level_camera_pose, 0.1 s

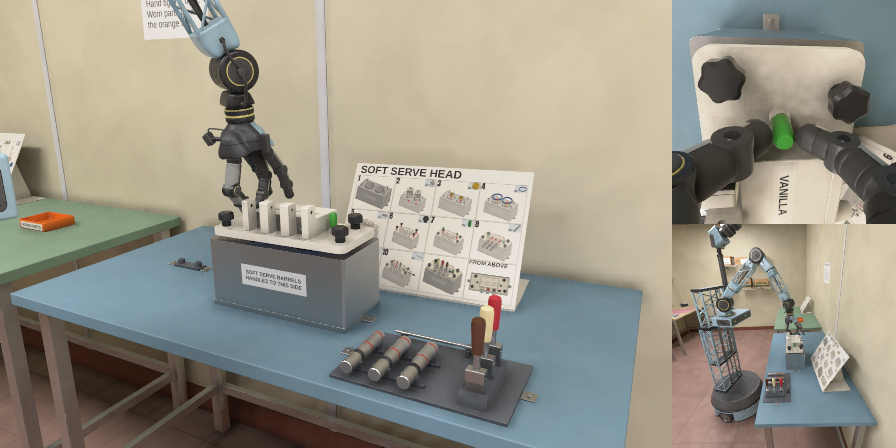R -188 267 1167, 5 99 10, 51 -11 85, 16, tips 0 -20 175, 30 95 176, 0 19 177, -30 95 176. Base. Camera 486, -1 26 96, 100 3 0
R453567542505599510551489585016t500500500i500500500m500500500r500500500 B500500500

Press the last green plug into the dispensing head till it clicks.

R454559541505599510548489587031t500492501i500520489m500507501r500520489
